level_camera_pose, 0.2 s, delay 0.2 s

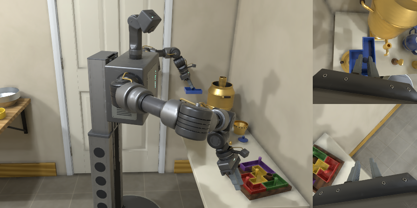R 345 690 877, 43 87 -25, -51 0 -86, 28. L 285 645 1956, 50 87 -7, -15 1 -99, 15. Base. Camera 861, 1 38 93, 100 -3 0
R586673469543587475449500414028 L571661739550587493485501401015 B500500500

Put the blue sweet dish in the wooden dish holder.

L565658714549587492485500401000
